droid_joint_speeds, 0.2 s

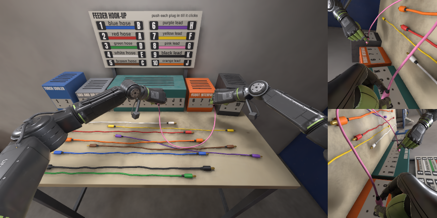R joints 79 49 -75 68 114 -48 -100, 670 -270 117, 69 1 -73, -1 100 0, 2, tips 16 36 124, 16 61 125, 7 46 62, -10 43 56, -22 42 51. L joints 80 27 -76 77 78 -42 -56, 665 36 121, 69 1 -73, -1 100 0, 3, tips 16 -33 124, 17 -58 126, 7 -45 62, -10 -43 55, -22 -42 51. Torso joints 394. Base. Camera 111 0 515, 79 1 -62, 1 -100 0

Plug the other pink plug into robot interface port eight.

[-0.16, -0.22, 0.14, -0.47, 0.20, -0.24, -0.50, 0.99, -0.005, -0.004, 0.005, 0.000, 0.000, 0.000, 0.000, 0.000, 0.005, 0.000, 0.000, 0.000, 0.000, 0.000, 0.000, -0.14, -0.13, 0.07, -0.38, 0.37, -0.02, -0.54, 1.00, 0.000, 0.000, 0.000, 0.000, 0.000, 0.000, 0.000, 0.000, 0.000, 0.000, 0.000, 0.000, 0.000, 0.000, 0.000, 0.000, 0.000, 0.000, 0.00]
